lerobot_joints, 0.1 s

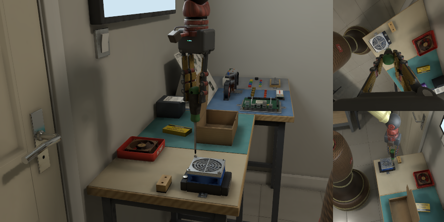R joints 6 4 30 94 0 50 95, 561 -52 257, 1 0 -100, 98 -18 1, 31. Torso joints 250. Camera 104 754 506, 54 -78 -30, -83 -56 -3
{"j1.pos": 5.7, "j2.pos": 4.4, "j3.pos": 29.9, "j4.pos": 94.5, "j5.pos": 0.0, "j6.pos": 50.4, "j7.pos": 94.8, "grip.pos": 23, "t1.pos": 250.1}

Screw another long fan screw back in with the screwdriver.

{"j1.pos": 5.6, "j2.pos": 4.6, "j3.pos": 29.9, "j4.pos": 94.3, "j5.pos": -0.3, "j6.pos": 50.6, "j7.pos": 66.6, "grip.pos": 14, "t1.pos": 250.2}
